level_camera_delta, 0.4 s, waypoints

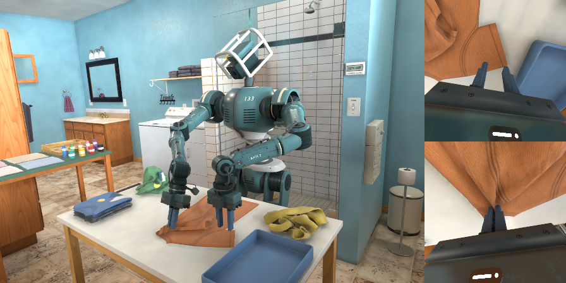R -180 514 991, -21 94 -27, 78 -1 -62, 3. L 19 476 901, 0 100 -1, 78 0 -63, 32. Base. Camera 1382, -1 20 98, 100 5 0

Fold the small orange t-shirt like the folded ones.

R490486504501500500497 L500500500 B500500500
